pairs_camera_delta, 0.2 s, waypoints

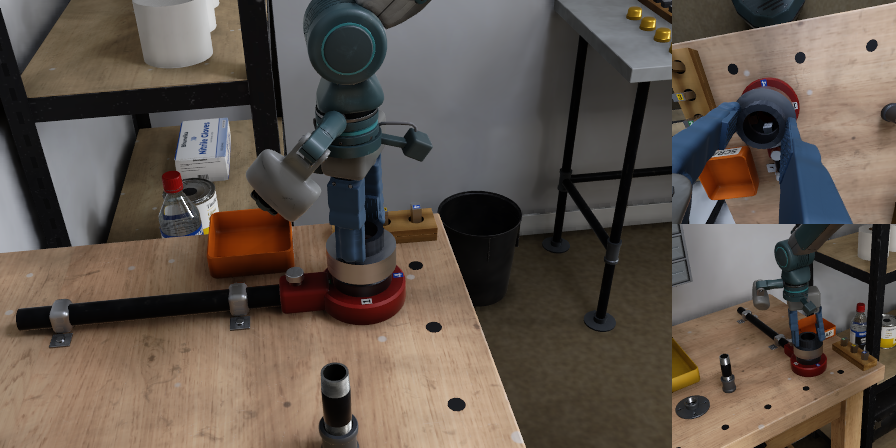R 18 26 859, 4 83 56, -35 54 -77, 53. Camera 594, -5 -83 -55

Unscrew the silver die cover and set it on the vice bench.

position x=+15 y=+0 z=-1 rotation rx=-1.7 ry=-24.1 rz=-17.0 grip=-10
